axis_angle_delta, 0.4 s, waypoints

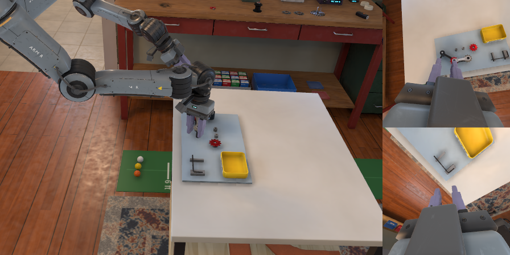R 569 -48 199, 0 0 -100, 93 -37 0, 29. L 505 264 251, 67 6 -74, -16 -96 -22, 26. Base. Camera 623 -1109 984, -5 81 -59, 99 12 7

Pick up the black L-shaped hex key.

right position: 0.0 4.0 -1.0; rotation: 0.01 -0.01 1.00 29.6
left position: -0.3 -8.1 4.0; rotation: -0.98 0.08 -0.18 24.4
base: 0.0 0.0 0.0
